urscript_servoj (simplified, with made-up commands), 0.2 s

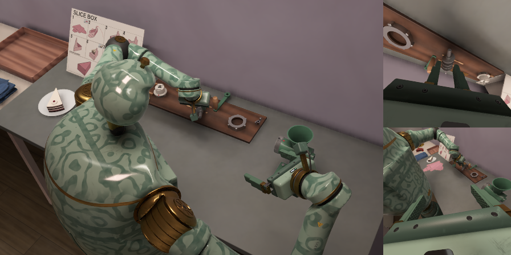R joints 39 42 6 119 -101 125 -75, 344 -214 1246, -9 90 -43, 99 10 1, 110. L joints 86 60 -105 120 -163 103 82, 440 339 967, 31 36 -88, -72 69 2, 30. Torso joints 393. Base. Camera -89 -749 2119, 28 63 -72, 86 -49 -9
right: servoj([0.6799, 0.7407, 0.1127, 2.0712, -1.7630, 2.1821, -1.3130])
right: rq_move(0)
left: servoj([1.5063, 1.0458, -1.8256, 2.1025, -2.8510, 1.8018, 1.4287])
left: rq_move(185)
set_torso([0.393])
set_base([0.000, 0.000, 0.0000])

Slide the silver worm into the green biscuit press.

right: servoj([0.6787, 0.7409, 0.1131, 2.0705, -1.7627, 2.1823, -1.3142])
left: servoj([1.4245, 1.0289, -1.7910, 2.0068, -2.8038, 1.7366, 1.4880])
